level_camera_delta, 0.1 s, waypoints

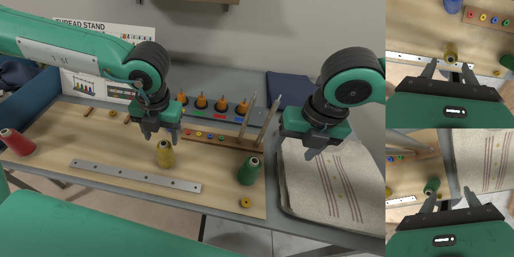R 243 370 239, 0 100 -1, 97 0 -22, 70. L -79 390 294, 0 100 0, 98 1 -21, 65. Base. Head 15 50. Camera 536, 1 77 64, 100 -1 0

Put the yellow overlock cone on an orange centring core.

R500500500500501500500 L502548502499499500500 B500499500 E499500
